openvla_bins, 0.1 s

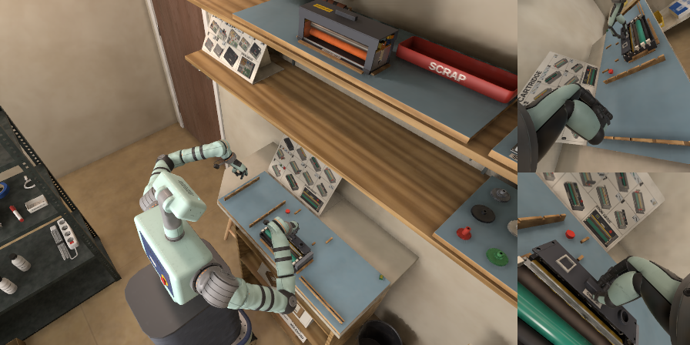R 152 288 1535, 3 65 76, 76 -51 40, 7, tips 12 29 104, 17 48 105, 3 48 105. L -91 27 1687, 3 67 74, -96 -19 20, 0, tips 18 -37 68, 14 -40 105, 5 -36 63. Base. Camera 1418, -3 -67 -74

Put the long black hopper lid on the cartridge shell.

129 128 130 128 129 129 0 128 128 128 128 128 128 128 128 128 128 128 128 128 128 128 0 128 128 128 128 128 128 128 128 128 128 128 128
